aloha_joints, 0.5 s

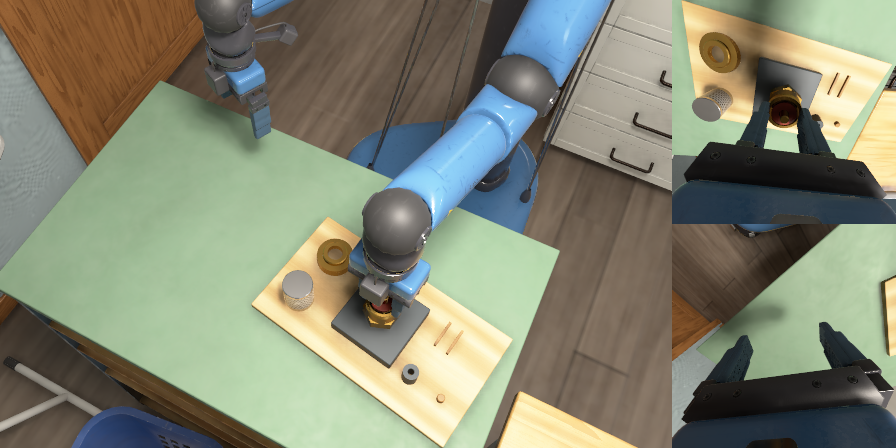R joints -21 25 86 0 -111 21, 544 -39 121, 0 0 -100, 0 100 0, 94. L joints 16 25 83 0 -109 4, 561 357 113, 0 0 -100, -34 94 0, 41. Torso joints 777. Camera 813 594 957, -28 -39 -88, -81 59 0
[0.286, 0.442, 1.457, 0.002, -1.898, 0.065, 0.43, -0.364, 0.433, 1.498, 0.000, -1.931, 0.365, 1.00, 0.777]

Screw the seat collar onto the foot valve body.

[0.230, 0.432, 1.542, 0.001, -1.972, 0.440, 0.75, -0.364, 0.433, 1.498, 0.000, -1.931, 0.364, 1.00, 0.777]
